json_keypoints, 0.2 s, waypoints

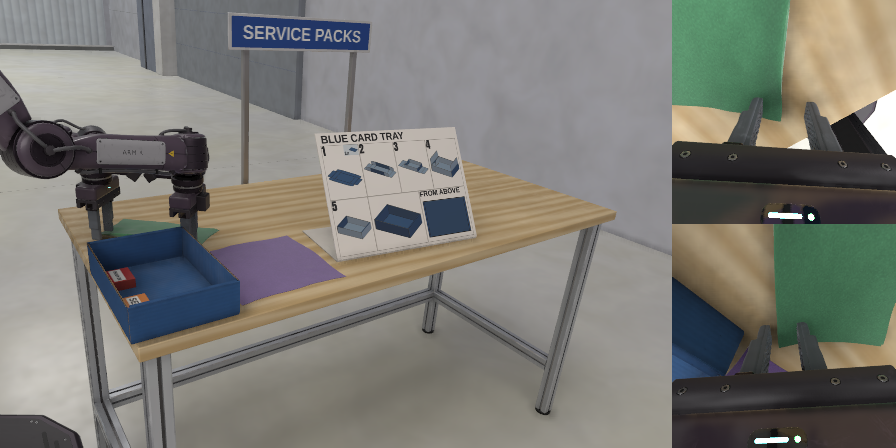R 523 -102 22, 0 1 -100, 64 77 1, 27. L 361 30 21, 0 0 -100, -64 -77 0, 44. Base. Camera 145 -1212 533, 54 76 -37, 83 -56 7
{"right": {"points": [522.7, -102.7, 141.6, 508.2, -120.0, 21.5, 537.9, -84.1, 21.7]}, "left": {"points": [360.9, 30.2, 141.1, 340.4, 5.9, 21.0, 381.1, 55.1, 21.1]}, "base": [0.0, 0.0, 0.000]}

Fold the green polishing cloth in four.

{"right": {"points": [519.1, -108.5, 148.6, 497.9, -133.2, 28.7, 538.9, -83.8, 28.5]}, "left": {"points": [357.3, 24.0, 148.4, 336.5, -0.5, 28.5, 377.3, 48.5, 28.4]}, "base": [0.0, -0.4, 0.000]}
